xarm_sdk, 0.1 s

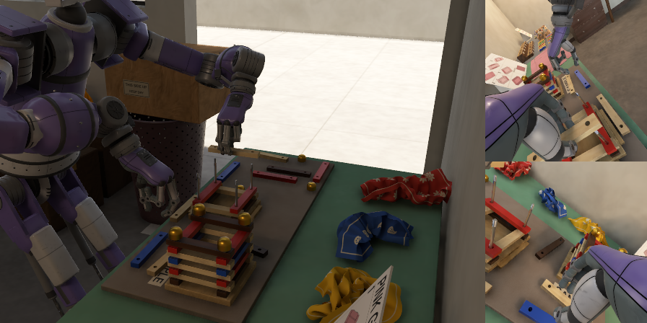R 393 -176 110, -4 -1 -100, 100 4 -4, 28, tips 15 25 124, 24 69 126, 6 68 126, -10 40 66. L 451 80 164, 0 0 -100, -5 100 0, 15, tips 15 -32 124, 24 -62 125, 6 -62 125, -10 -42 56. Base. Camera 922 -1007 634, -34 85 -39, 93 37 1
right.set_servo_cartesian([393.4, -175.9, 110.3, -178.0, 0.3, 92.1])
right.set_gripper_position(248)
right.move_thumb(14.6, 25.5, 124.3)
right.move_index(23.7, 68.6, 125.7)
right.move_middle(6.3, 68.4, 125.5)
right.move_ring(-9.9, 40.3, 66.0)
left.set_servo_cartesian([451.4, 80.2, 164.4, -179.9, -0.2, -177.1])
left.set_gripper_position(131)
left.move_thumb(15.0, -31.9, 123.8)
left.move_index(24.0, -61.6, 125.2)
left.move_middle(6.1, -61.8, 124.9)
left.move_ring(-9.9, -42.2, 56.2)
base.move(0.0, 0.0, 0.0)

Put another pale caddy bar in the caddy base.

right.set_servo_cartesian([385.4, -187.8, 63.3, -179.0, 0.2, 92.5])
right.set_gripper_position(249)
right.move_thumb(14.8, 25.5, 124.3)
right.move_middle(6.2, 68.4, 125.5)
right.move_ring(-9.9, 40.3, 66.1)
left.set_servo_cartesian([451.8, 76.7, 154.7, -179.9, -0.2, -179.5])
left.set_gripper_position(4)
left.move_thumb(16.9, -50.5, 117.5)
left.move_index(22.4, -52.5, 122.2)
left.move_middle(5.6, -53.1, 121.3)
left.move_ring(-9.9, -41.8, 56.4)
base.move(-0.1, 0.0, 0.0)
